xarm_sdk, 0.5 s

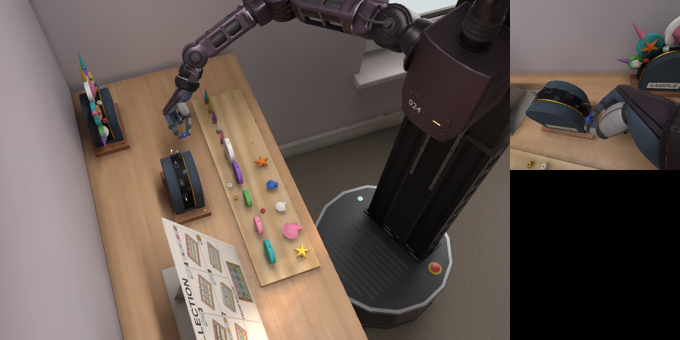R 494 -439 140, 15 70 -70, 85 -45 -27, 3, tips 13 28 105, 13 51 106, 6 37 57, -8 35 51, -18 34 46. Base. Camera 863 303 1215, -34 -42 -84, -77 64 0
arm.set_servo_cartesian([493.5, -439.0, 139.7, -158.7, -41.7, 47.6])
arm.set_gripper_position(28)
arm.move_thumb(12.8, 28.3, 104.8)
arm.move_index(13.4, 50.7, 105.5)
arm.move_middle(5.8, 36.5, 56.8)
arm.move_ring(-8.2, 34.5, 51.1)
arm.move_little(-18.0, 34.0, 46.1)
base.move(0.0, 0.0, 0.0)

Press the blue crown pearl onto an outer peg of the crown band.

arm.set_servo_cartesian([526.4, -438.9, 138.1, -155.8, -56.2, 42.4])
arm.set_gripper_position(0)
arm.move_thumb(12.8, 33.7, 103.3)
arm.move_index(14.1, 45.4, 103.9)
arm.move_middle(5.8, 36.6, 57.0)
arm.move_ring(-8.4, 34.1, 50.3)
arm.move_little(-17.4, 33.5, 45.4)
base.move(0.0, -0.1, 0.0)
